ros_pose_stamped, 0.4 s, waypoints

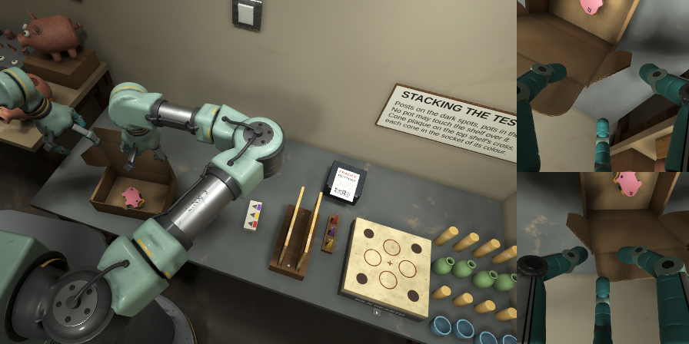R 470 -95 294, 24 14 -96, 44 87 24, 39, tips 0 -28 147, 23 14 147, -24 14 147. L 491 125 246, 20 -20 -96, -77 57 -28, 90, tips 0 53 147, 46 -26 147, -45 -27 146. Base. Camera -16 -445 1034, 54 6 -84, 19 -98 6
right_pose: {position: {x: 0.4700, y: -0.0954, z: 0.2940}, orientation: {x: 0.239, y: 0.961, z: 0.100, w: 0.099}}
right_gripper: {position: 0.0392}
right_thumb: {thumb_x: 0.0000, thumb_y: -0.0280, thumb_z: 0.1466}
right_index: {index_x: 0.0235, index_y: 0.0138, index_z: 0.1466}
right_middle: {middle_x: -0.0240, middle_y: 0.0136, middle_z: 0.1466}
left_pose: {position: {x: 0.4913, y: 0.1246, z: 0.2460}, orientation: {x: -0.442, y: 0.885, z: -0.136, w: 0.047}}
left_gripper: {position: 0.0900}
left_thumb: {thumb_x: 0.0000, thumb_y: 0.0532, thumb_z: 0.1465}
left_index: {index_x: 0.0461, index_y: -0.0264, index_z: 0.1467}
left_middle: {middle_x: -0.0455, middle_y: -0.0265, middle_z: 0.1465}
base: {forward: 0.0000, left: 0.0000, turn_left: 0.000}

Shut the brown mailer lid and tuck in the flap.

right_pose: {position: {x: 0.5016, y: -0.0612, z: 0.3063}, orientation: {x: -0.017, y: 0.992, z: 0.115, w: 0.056}}
right_gripper: {position: 0.0397}
right_thumb: {thumb_x: 0.0000, thumb_y: -0.0289, thumb_z: 0.1467}
right_index: {index_x: 0.0236, index_y: 0.0137, index_z: 0.1466}
right_middle: {middle_x: -0.0244, middle_y: 0.0139, middle_z: 0.1466}
left_pose: {position: {x: 0.5078, y: 0.1485, z: 0.2531}, orientation: {x: -0.333, y: 0.922, z: -0.195, w: -0.040}}
left_gripper: {position: 0.0907}
left_thumb: {thumb_x: 0.0000, thumb_y: 0.0531, thumb_z: 0.1466}
left_index: {index_x: 0.0464, index_y: -0.0266, index_z: 0.1467}
left_middle: {middle_x: -0.0458, middle_y: -0.0268, middle_z: 0.1465}
base: {forward: 0.0001, left: -0.0001, turn_left: 0.000}
